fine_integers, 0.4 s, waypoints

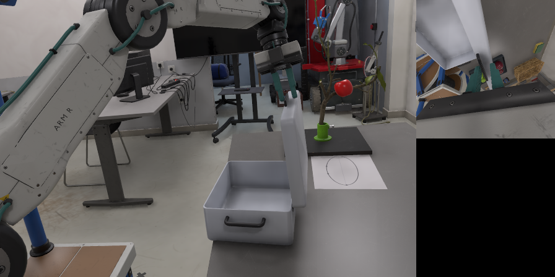R 714 503 341, 16 -38 -91, 96 -15 23, 20. Camera 644 -366 537, -16 93 -32, 99 13 -12
71373,50283,34138,21042,17328,-1708,2039

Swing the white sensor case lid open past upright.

77590,49330,33285,21186,17582,-2144,2039
